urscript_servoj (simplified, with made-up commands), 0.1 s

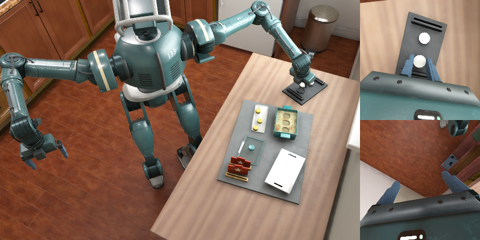R joints 43 115 -43 113 108 -86 5, 278 -509 229, 0 0 -100, 0 100 0, 110. L joints 90 106 -109 98 63 -77 -73, 234 672 61, -12 39 -91, 95 31 0, 30. Torso joints 332. Base. Camera 1040 -200 1221, -59 17 -79, 37 93 -8
right: servoj([0.7592, 2.0156, -0.7567, 1.9751, 1.8834, -1.4942, 0.0836])
right: rq_move(0)
left: servoj([1.5713, 1.8545, -1.9055, 1.7064, 1.1005, -1.3361, -1.2770])
left: rq_move(185)
set_torso([0.332])
set_base([0.000, 0.000, 0.0000])

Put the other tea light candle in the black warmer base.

right: servoj([0.7586, 2.0149, -0.7556, 1.9750, 1.8831, -1.4950, 0.0844])
left: servoj([1.5623, 1.8430, -1.9228, 1.6981, 1.1002, -1.3134, -1.2639])
left: rq_move(194)
